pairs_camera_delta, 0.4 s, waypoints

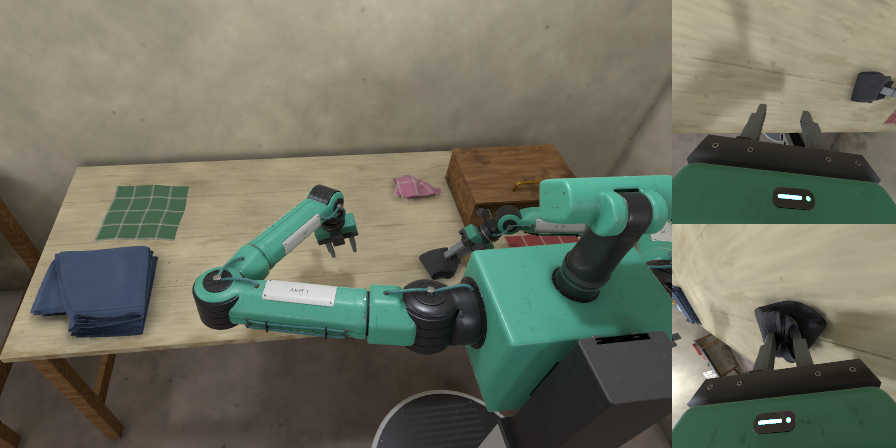R 364 102 1451, -69 55 46, 71 39 59, 25. L 21 74 1302, 23 63 74, 96 -26 -8, 51. Base. Camera 1169, 3 -67 -74

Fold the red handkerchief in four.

R: position x=+22 y=-1 z=+4 rotation rx=+1.6 ry=+8.2 rz=-7.4 grip=+8 | L: position x=+0 y=+0 z=+0
